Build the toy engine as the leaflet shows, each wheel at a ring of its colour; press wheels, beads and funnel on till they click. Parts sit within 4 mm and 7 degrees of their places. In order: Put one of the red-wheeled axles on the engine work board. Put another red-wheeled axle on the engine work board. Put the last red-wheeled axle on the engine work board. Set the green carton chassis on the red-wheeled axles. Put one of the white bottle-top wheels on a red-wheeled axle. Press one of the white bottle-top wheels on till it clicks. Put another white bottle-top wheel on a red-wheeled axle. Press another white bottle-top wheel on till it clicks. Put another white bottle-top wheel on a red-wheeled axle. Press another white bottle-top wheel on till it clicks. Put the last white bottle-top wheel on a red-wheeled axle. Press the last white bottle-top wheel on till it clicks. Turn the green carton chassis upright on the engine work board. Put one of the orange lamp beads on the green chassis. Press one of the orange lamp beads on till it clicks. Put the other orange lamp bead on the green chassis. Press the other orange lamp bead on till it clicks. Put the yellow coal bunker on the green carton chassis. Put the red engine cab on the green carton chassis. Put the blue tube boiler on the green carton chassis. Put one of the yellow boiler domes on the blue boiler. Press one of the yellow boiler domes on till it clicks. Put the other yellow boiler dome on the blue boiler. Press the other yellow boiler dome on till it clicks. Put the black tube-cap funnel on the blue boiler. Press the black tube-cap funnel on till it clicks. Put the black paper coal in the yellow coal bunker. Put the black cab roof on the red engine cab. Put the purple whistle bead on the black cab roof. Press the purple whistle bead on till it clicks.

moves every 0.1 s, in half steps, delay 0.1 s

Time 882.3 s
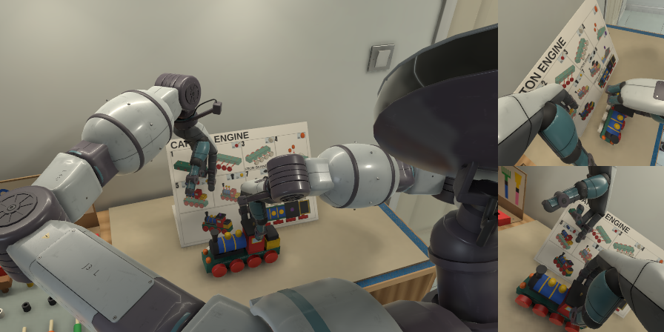C535 R505677439497600501468498595053t522519653i534593655m509593655e626640440 L470658450498582443474444421085t521514652i522371653m508446593e416613359

Rt500503500i500499500m500499500 Lt500490501i499504501
Rt500499500i500501500m500501500 Lt500487501i499507501
Lt500488500i500509501
Rt500499500i500501500m500501500 Lt500489500i500511501
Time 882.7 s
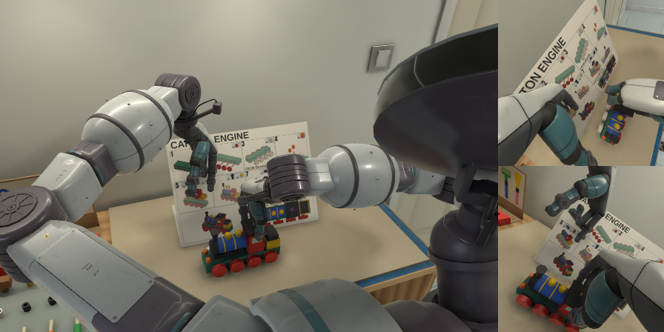C535 R505677439497600501468498595056t522518653i534594655m509595655e626640440 L470658450498582443474444421068t521500653i521379654m508446593e416613359

Rt500499500i500501500m500501500 Lt500489500i500510500
Rt500498500i500503500m500503500 Lt500490499i500510500
Rt500494500i500507500m500507500 Lt501490494i500511500
Rt500492500i500510500m500510500 Lt502489486i500511494
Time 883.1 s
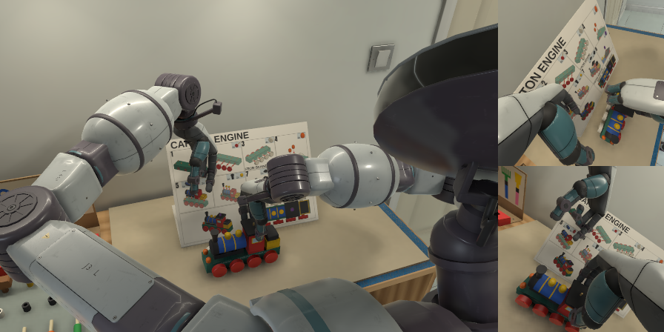C535 R505677439497600501468498595062t522516653i534598655m509598655e626640440 L470658450498582443474444421048t522487652i521392655m508446593e416613359

Ri500509500 Lt502489481i501511488
Rt500497500m500505500 Lt502493486i503510483
Lt501494493i503509486
Lt500493498i502509492
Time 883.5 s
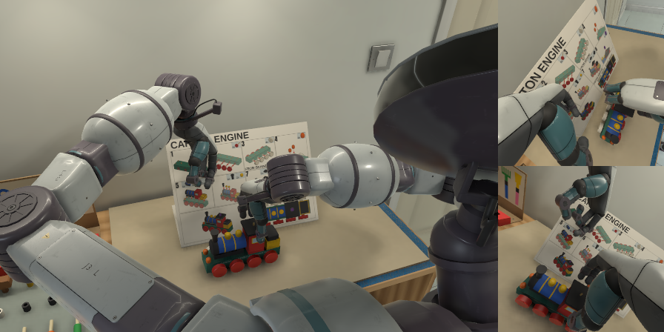C535 R505677439497600501468498595076t522510653i534606655m509606655e626640440 L470658450498582443474444421029t524476634i524407638m508446593e416613359

Lt500490499i502509497
Li501505500
Li500505500
Lt500501500i500504500
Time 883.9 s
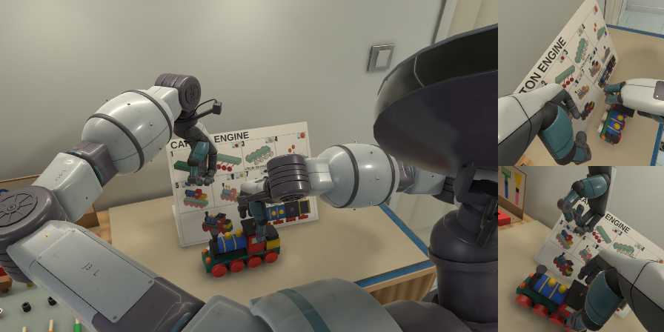C535 R505677439497600501468498595076t522510653i534606655m509606655e626640440 L470658450498582443474444421016t524467633i526415635m508446593e416613359

Lt500501500
Lt500499500
Lt500501500
Lt500499499i500503499m500500499
Lt500499500i500501500m500500501
Lm500499500
R500492500 L499492498503498501500t500500501m500500501
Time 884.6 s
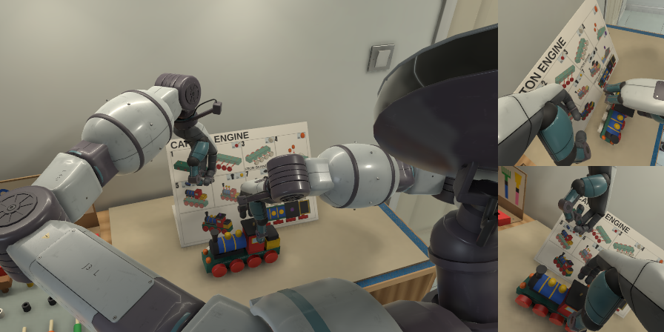C535 R505677439497600501468498595076t522510653i534606655m509606655e626640440 L470658450498582443474444421012t524466633i526420635m508446593e416613359

R500482500 L497484495505498502500t500499500i500499500
R512470505500498500500 L489484485510496501500
R529460511500494500500e534472504 L478494473513494502500
R554456522498490501500e568466498 L465508458517492502500e455502424
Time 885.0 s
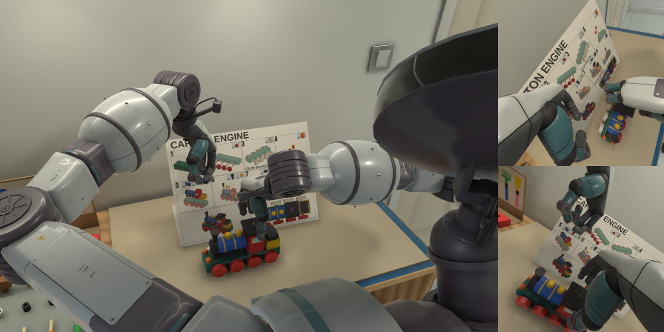C535 R506673439497600501467498594076t522510653i534606655m509606655e627639440 L470656449498584446475447419012t524465633i526419635m508446593e414612357

R575458531498488501500e598468490 L457520444521490500500e448508401
R591462536498486501500e617470480 L447538431523490501500e446518381
R597464537498484501500e622470472 L441554425523490501500e450522367
R598464539498484501500e624470464 L439562422523490501500
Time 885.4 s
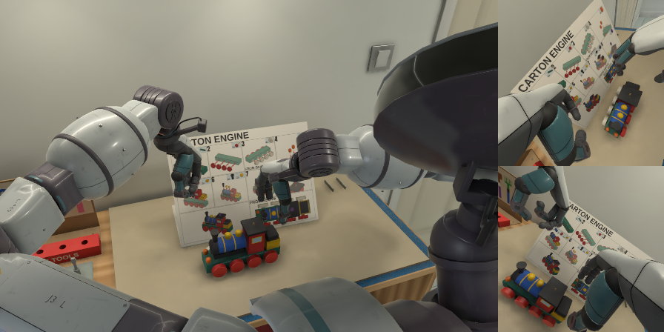C535 R523663446496600500458498591076t522510653i534606655m509606655e652630436 L459662437500592461482462409012t524465633i526419635m508446593e401615330

R597464541498484501500e619468458 L437562421523490501500
R597464541497484502500e615464451 L438562423524488502500
R596464540497484502500 L439564422523488503500
R596462540498486501500 L439562422522490502500
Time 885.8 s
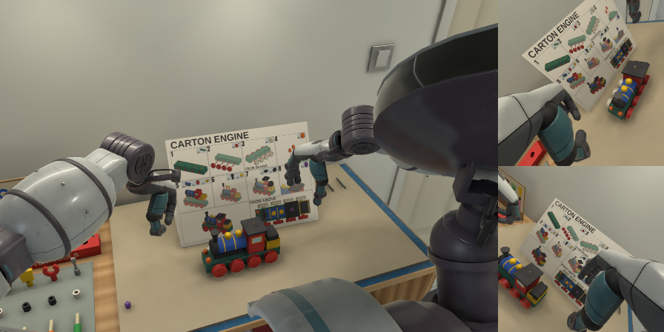C535 R541657453496600499448498586076t522510653i534606655m509606655e671625429 L447674423501597476489476403012t524465633i526419635m508446593e396617307

R597464541498486501500 L439562422523490501500
R594466541498486501500 L439564424524490502500
R590468536498486501500e571470443 L441564425524490502500
R571476528498488501500e557474454 L449560435519492501500
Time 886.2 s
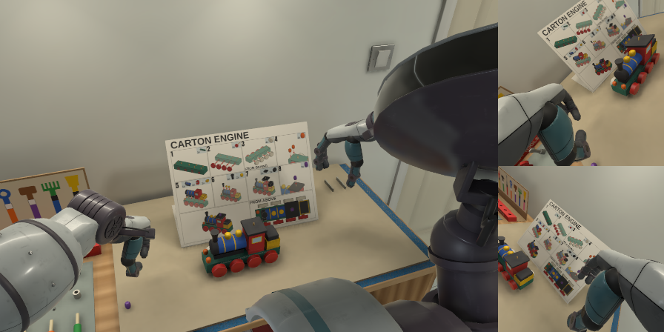C535 R561649461495600498439499579076t522510653i534606655m509606655e690619417 L435687408501600493497493400012t524465633i526419635m508446593e395615278

R550482522498492501500 L458554446516492500500
R523492512 L469544462512494500500
R507496508 L478532478507496501500
L490520490
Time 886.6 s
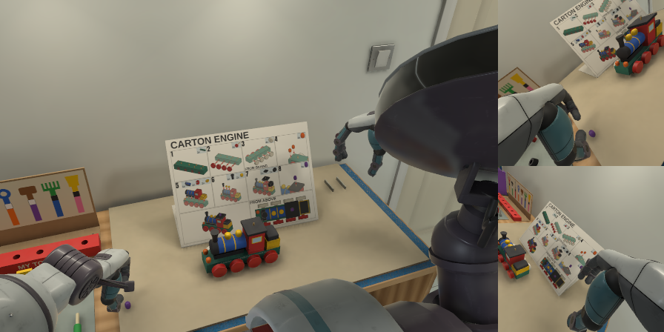C535 R573645465494600497434499575076t522510653i534606655m509606655e699615410 L426698396500600505502505400012t524465633i526419635m508446593e398610262

R500502500500500500500 L495510496501500502500
hold
hold
hold
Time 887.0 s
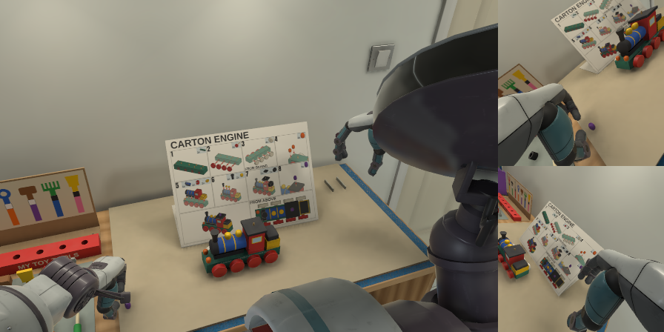C535 R573645466494600497434499575076t522510653i534606655m509606655e699615410 L424701395499600507503507400012t524465633i526419635m508446593e398609261

hold
L504508502
L508514502
L514522501499502498500
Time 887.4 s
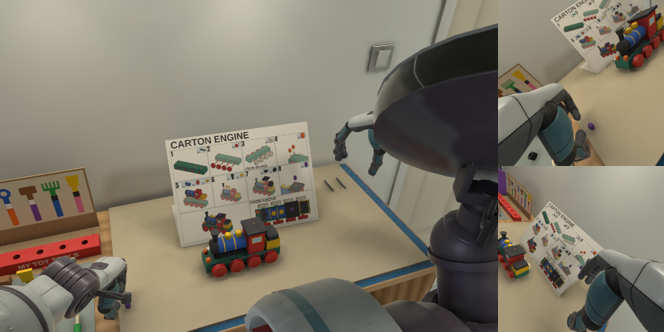C535 R573645466495600497434499575076t522510653i534606655m509606655e699615410 L425702395499600507503507400012t524465633i526419635m508446593e398610261

L517524502
L517524502
L514520501
L510514501
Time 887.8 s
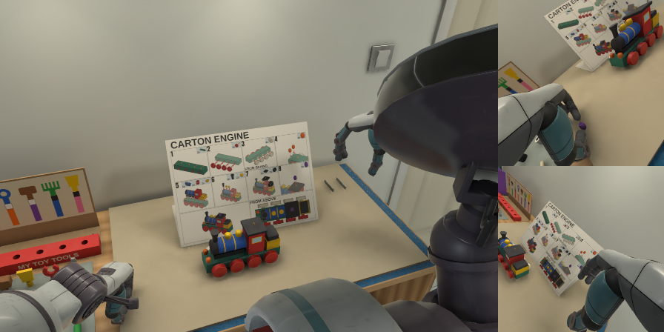C535 R573645466495600497434499575076t522510653i534606655m509606655e699615410 L428707395500600506502506400012t524465633i526419635m508446593e397612263

L505508502
hold
L500504500
Lt501499501
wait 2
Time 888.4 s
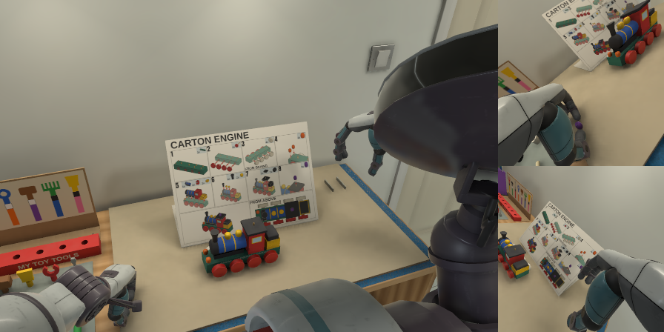C535 R573645466494600497434499575076t522510653i534606655m509606655e699615410 L429708395500600506502506400011t524464633i526419635m508446593e397612264

L501502502
L499500503
Lt501500501
Lt501500501
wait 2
Lt500497500i500503500
Lt500495500i500505501
hold
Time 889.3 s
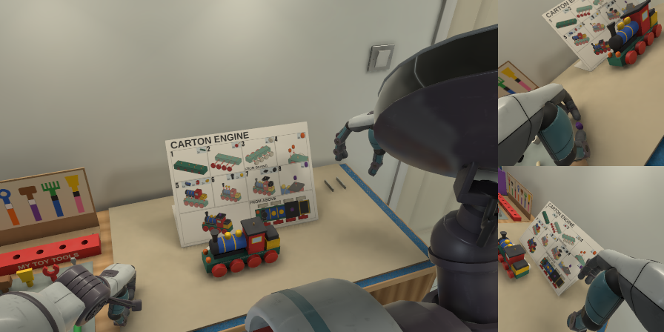C535 R573645466494600497434499575076t522510653i534606655m509606655e699615410 L429708395500600506502506400010t524464634i526420635m508446593e397612264

Li500505500
Li501506500
Lt500498500i501506500
Lt500497500i500505500
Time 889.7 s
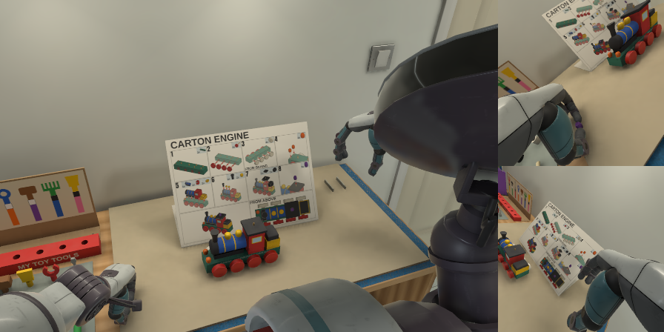C535 R573645466494600497434499575076t522510653i534606655m509606655e699615410 L429708395500600506502506400004t524460633i527426636m508446593e397612264

Lt500499500i500501500
Lt500499499i500502499m500500499
Lt501497498i501504497m500500496
Lt501495498i501505497
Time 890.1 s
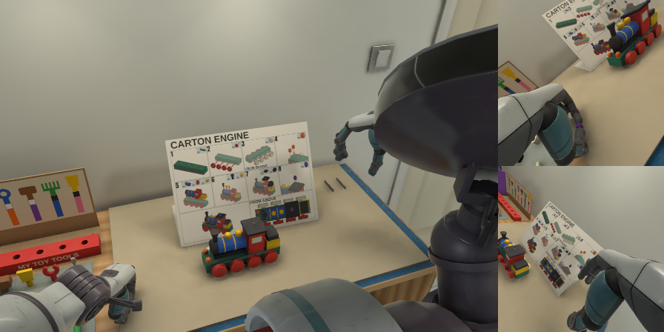C535 R573645466494600497434499575076t522510653i534606655m509606655e699615410 L429708395500600506502506400002t524460634i527429636m508446593e397612264

Lt501495498m500500496
L500496500t501494498i501505498m500500496
L500488500502502499500m500500496
L500472500502504499500m500500496
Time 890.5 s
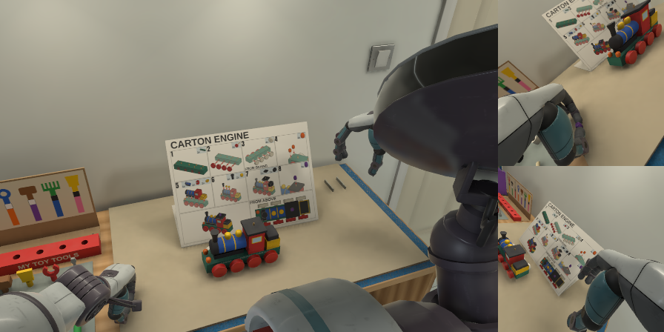C535 R573645466495600497434499575076t522510653i534606655m509606655e699615410 L429708396500600507502507400001t524459633i527430635m508446587e397612264

L500454500500508500500m500500496
R500500500 L504436502498512501500
L512422505500518500500m500500496
L524416514500522500500
